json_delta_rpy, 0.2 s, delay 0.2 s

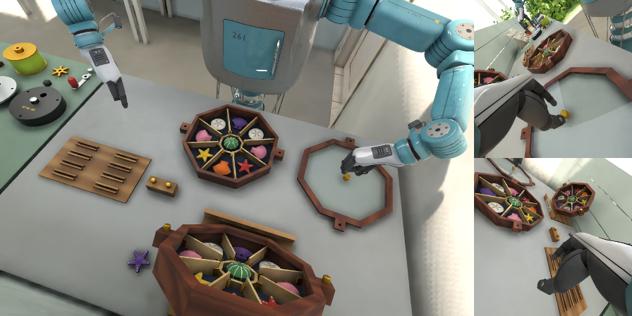R 466 -306 132, 0 0 -100, 71 71 0, 33, tips 15 13 125, 15 80 125, 6 43 74. L 461 391 56, 0 0 -100, -17 98 0, 14, tips 15 -27 125, 15 -67 125, 6 -43 74. Base. Camera 885 115 629, -54 -8 -84, -26 96 7

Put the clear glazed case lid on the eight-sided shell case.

{"right": {"grip": 0.34}, "left": {"position": {"x": -0.1, "y": 0.3, "z": -9.8}}}
